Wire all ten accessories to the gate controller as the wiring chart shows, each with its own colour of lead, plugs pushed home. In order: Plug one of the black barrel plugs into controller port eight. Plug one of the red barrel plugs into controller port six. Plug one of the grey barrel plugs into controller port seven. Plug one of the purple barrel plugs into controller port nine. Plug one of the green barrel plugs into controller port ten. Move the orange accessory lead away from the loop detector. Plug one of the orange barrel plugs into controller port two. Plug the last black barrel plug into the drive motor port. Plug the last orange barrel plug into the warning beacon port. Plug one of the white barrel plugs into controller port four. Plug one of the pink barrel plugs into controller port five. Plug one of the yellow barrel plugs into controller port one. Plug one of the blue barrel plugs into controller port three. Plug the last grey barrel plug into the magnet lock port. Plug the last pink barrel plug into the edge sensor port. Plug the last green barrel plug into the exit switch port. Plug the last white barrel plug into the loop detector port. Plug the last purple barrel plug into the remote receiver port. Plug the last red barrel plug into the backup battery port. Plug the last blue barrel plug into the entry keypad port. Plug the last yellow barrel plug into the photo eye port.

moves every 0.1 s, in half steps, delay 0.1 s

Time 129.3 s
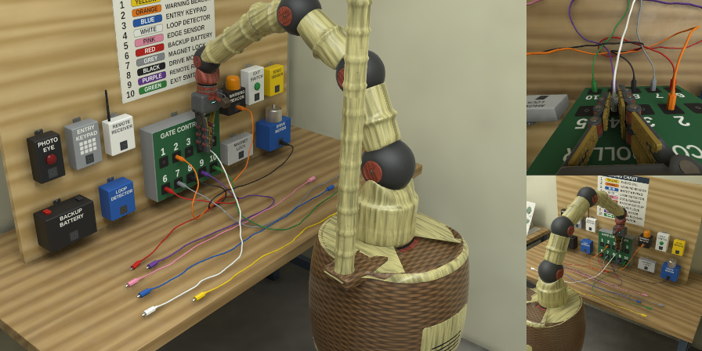C525 R454690726495600504436500423012e522573655

R502496502
R504496499
R508496497
R510498496
hold
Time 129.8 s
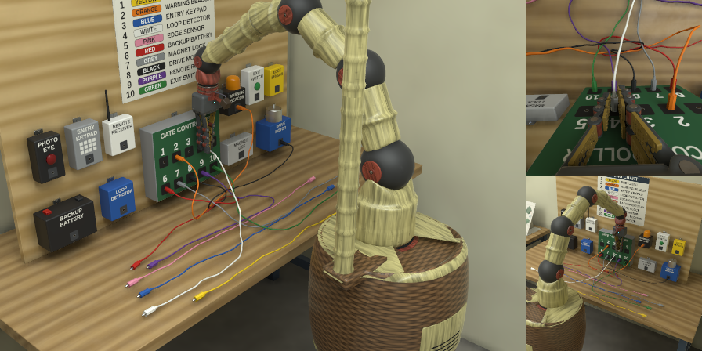C525 R454690726494600505436500424012e523572654

hold
R504494499500500500500
hold
hold
hold
R504496497500500500511
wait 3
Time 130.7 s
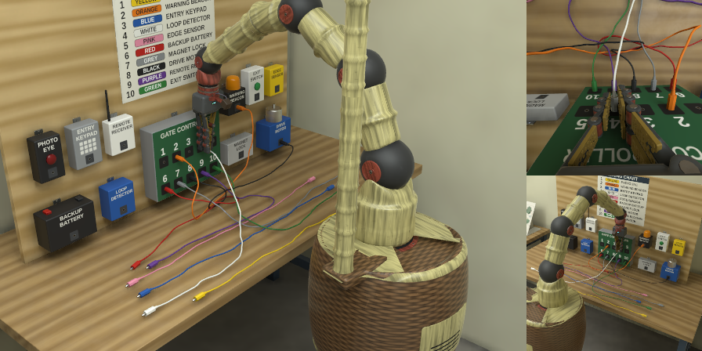C525 R454690726493600505436500423012e524572654

hold
R504496499
hold
hold
R507490495
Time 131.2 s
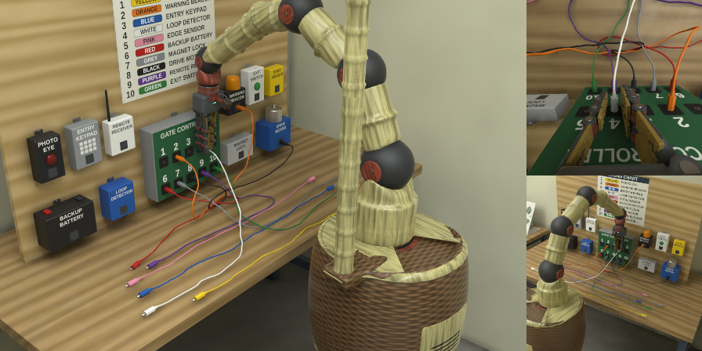C525 R455690725493600505436500423023e524572654

R521476480500496500500
R529464457500490500500
R527462431500480500500
R516470412500470500500
R497486405500466500500
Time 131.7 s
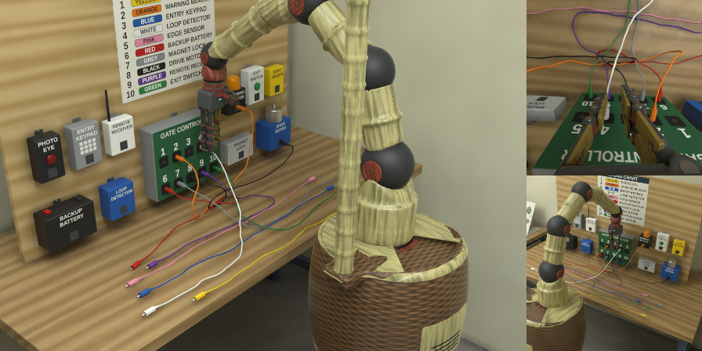C525 R459683714493600505445500417023e529565646

R482502406498464500500
R473512407498464498500
R469514408498464498500
R469514408498464500500
R467514408498464500500
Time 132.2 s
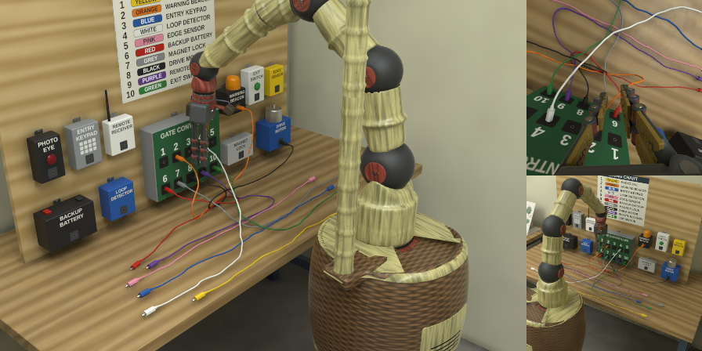C525 R452686688492600503476501403023e530561635

R467514410500464500500
R467516410500464500500
R467516410498464502500
R467514410498464502500
R467514410498464500500
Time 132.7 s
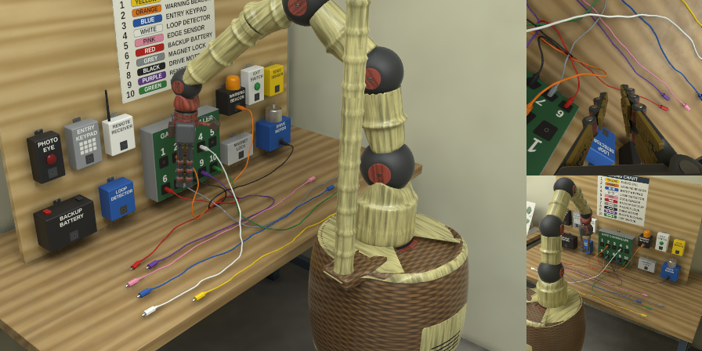C525 R442691664492600500510501400023e525561626

R467516410498464500521
R467516410498464500500
R467514410498464500500
R467514410498464500500
R467516412498464502500
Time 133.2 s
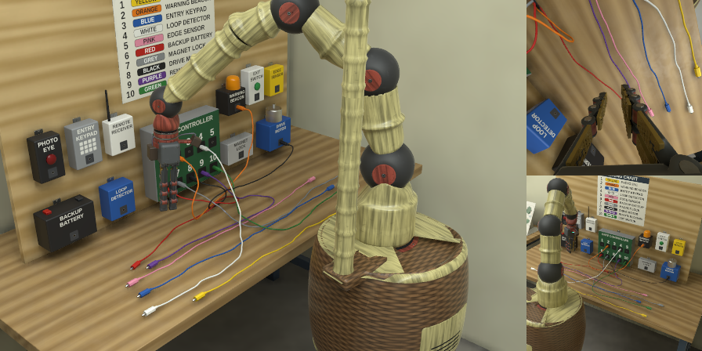C525 R432696639493600498543501410029e518563618

R465516412498464502500
R467516410498464500500
R467518410498464500500
R468522414498468502500
R471526424500478502500
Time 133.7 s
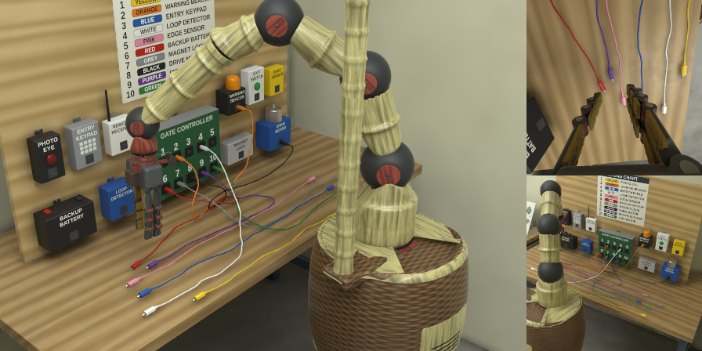C525 R421702615495600496571500429044e510568609

R478528439500488500500
R485528460498494502500
R495524481
R501510494
hold
